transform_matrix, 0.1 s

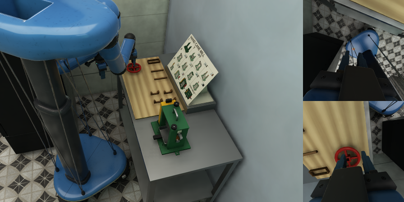R 562 -101 96, 0 0 -100, -58 82 0, 48. L 318 -14 152, 0 0 -100, -69 -72 0, 26. Base. Camera -722 -722 1253, 64 22 -73, 38 -92 6
right matrix: -0.818 -0.576 0.002 0.562 -0.576 0.818 -0.002 -0.101 -0.001 -0.002 -1.000 0.096; gripper: 0.048
left matrix: 0.720 -0.694 0.003 0.318 -0.694 -0.720 -0.001 -0.014 0.003 -0.002 -1.000 0.152; gripper: 0.026
base: 0.000 0.000 0.000

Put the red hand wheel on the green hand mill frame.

right matrix: -0.815 -0.579 0.001 0.594 -0.579 0.815 -0.002 -0.103 0.000 -0.002 -1.000 0.085
left matrix: 0.720 -0.694 0.002 0.319 -0.694 -0.720 0.000 -0.014 0.002 -0.001 -1.000 0.151
